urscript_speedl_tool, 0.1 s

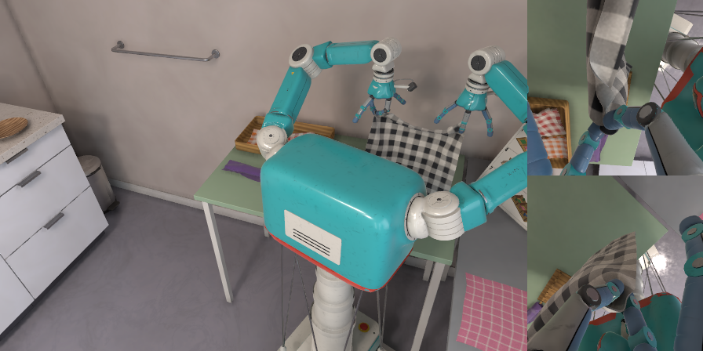R 544 698 1041, -7 100 2, -50 -1 -86, 0, tips 0 2 123, 76 0 122, 0 9 128, -75 0 122. L 316 695 1142, 0 100 0, 46 0 -89, 0, tips 0 -5 113, 99 0 106, 0 -17 119, -96 0 108. Base. Camera 1095, -6 62 78, 100 9 0

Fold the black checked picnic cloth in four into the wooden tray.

speedl(in_tool([0.002, 0.020, 0.023, 0.07, 0.03, -0.09]), a=5) # right
rq_move(255) # right
set_thumb([0.000, 0.000, 0.000]) # right
set_index([0.000, 0.000, 0.000]) # right
set_middle([0.000, 0.000, 0.000]) # right
set_ring([0.000, 0.000, 0.000]) # right
speedl(in_tool([-0.020, 0.003, 0.022, 0.00, -0.01, 0.09]), a=5) # left
rq_move(255) # left
set_thumb([0.000, 0.000, 0.000]) # left
set_index([0.000, 0.000, 0.000]) # left
set_middle([0.000, 0.000, 0.000]) # left
set_ring([0.000, 0.000, 0.000]) # left
set_base([0.000, 0.000, 0.00])
